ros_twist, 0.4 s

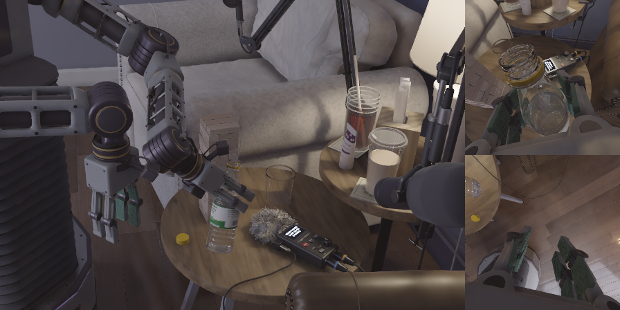R 647 -145 758, 1 1 -100, -1 -100 -1, 49. L 702 181 656, 34 63 -70, 93 -33 15, 59. Camera 1296 -831 1466, -44 74 -51, 84 53 4

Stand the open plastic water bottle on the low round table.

right_twist: {linear: {x: 0.004, y: -0.014, z: 0.009}, angular: {x: 0.01, y: 0.00, z: 0.01}}
right_gripper: {position: 0.049}
left_twist: {linear: {x: -0.015, y: -0.018, z: -0.031}, angular: {x: 0.51, y: -0.04, z: -0.51}}
left_gripper: {position: 0.056}
